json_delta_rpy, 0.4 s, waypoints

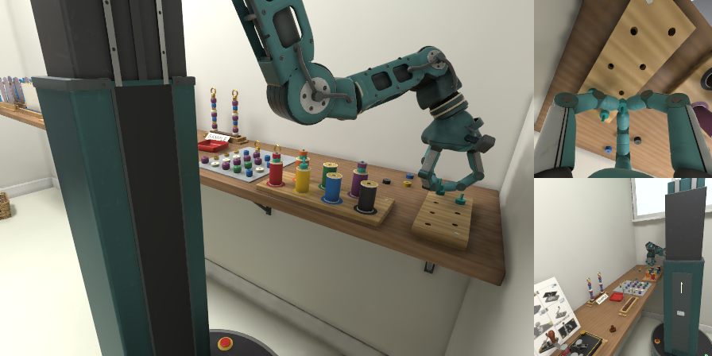R 383 336 48, 1 0 -100, -100 -4 -1, 12, tips 0 -15 135, 12 7 136, -12 7 135. Base. Camera 373 -322 278, -49 80 -36, 85 53 3

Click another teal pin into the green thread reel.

{"arm": {"position": {"x": -57.3, "y": -10.6, "z": 54.2}, "rotation": {"roll": -0.2, "pitch": 0.3, "yaw": 5.7}, "grip": 0.00, "thumb": {"thumb_x": 0.0, "thumb_y": 7.6, "thumb_z": -4.5}, "index": {"index_x": -11.5, "index_y": -6.5, "index_z": -8.0}, "middle": {"middle_x": 10.5, "middle_y": -6.5, "middle_z": -8.0}}}
